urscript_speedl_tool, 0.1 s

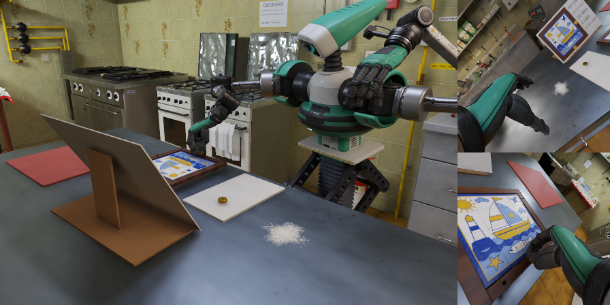R -113 418 1185, -4 100 -1, -97 -3 24, 0, tips 25 49 118, 23 58 125, 7 60 126, -10 43 57, -22 41 51. L 317 161 796, -13 99 -9, 82 16 56, 96, tips 15 12 123, 21 -106 124, 4 -106 125, -13 -107 122, -28 -104 102. Base. Camera 468, 0 34 94, 100 1 0

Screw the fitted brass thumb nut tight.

speedl(in_tool([0.000, 0.000, 0.000, 0.00, 0.00, 0.00]), a=5) # right
rq_move(166) # right
set_thumb([-0.006, -0.061, 0.005]) # right
set_index([0.004, 0.038, 0.005]) # right
set_middle([0.002, 0.047, 0.002]) # right
set_ring([0.000, 0.000, 0.000]) # right
set_little([0.000, -0.006, 0.017]) # right
speedl(in_tool([0.000, 0.000, 0.000, 0.00, 0.00, 0.00]), a=5) # left
rq_move(0) # left
set_thumb([0.000, 0.000, 0.000]) # left
set_index([0.000, 0.000, 0.000]) # left
set_middle([0.000, 0.000, 0.000]) # left
set_ring([0.000, 0.000, 0.000]) # left
set_little([0.000, 0.000, 0.000]) # left
set_base([0.000, 0.000, 0.00])
